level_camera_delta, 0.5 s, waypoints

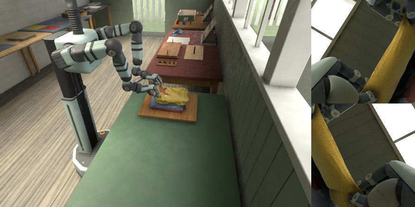R -3 682 1056, 63 76 -15, 78 -61 16, 1, tips 14 29 104, 18 44 106, 4 43 107, -11 40 104. L 16 685 1194, 63 76 -15, -66 62 42, 2, tips 13 -27 104, 18 -42 105, 3 -41 107, -11 -39 103. Base. Camera 1610, -1 58 82, 100 2 0

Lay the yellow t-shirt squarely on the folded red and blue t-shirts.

R488512503498500493499t504536479i497475487m500486492r501498499 L488512503498500493498t505463479i496524486m501515491r501501500 B500500500
